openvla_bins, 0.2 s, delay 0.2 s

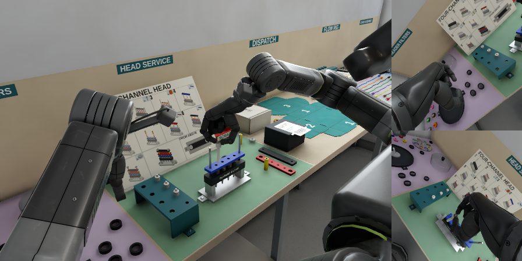R 60 37 748, 0 94 35, -91 -15 39, 3, tips 18 33 107, 18 58 108, 6 45 63, -10 42 56, -22 42 51. L -157 120 551, 4 90 43, 50 35 -79, 12, tips 18 -28 107, 17 -66 108, 7 -43 74, -10 -40 66, -22 -39 59. Base. Camera 1390, -4 -90 -43

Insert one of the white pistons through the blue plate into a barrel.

127 133 135 128 129 128 0 128 128 128 128 128 128 128 128 128 128 128 128 128 128 128 128 128 128 128 128 128 32 128 128 128 128 128 128 128 128 128 128 128 128 128 128 128 128 128 128
